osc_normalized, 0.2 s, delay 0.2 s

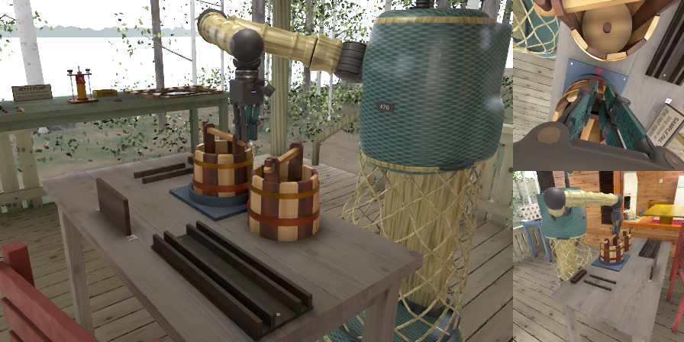R 617 -164 1006, 0 -2 -100, 100 -4 0, 14. Base. Camera 1326 687 1271, -63 -71 -32, -75 66 1

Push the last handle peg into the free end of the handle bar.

[0.000, -0.002, 0.008, 0.000, 0.000, 0.000, 0.85, 0.000, 0.000, 0.000]
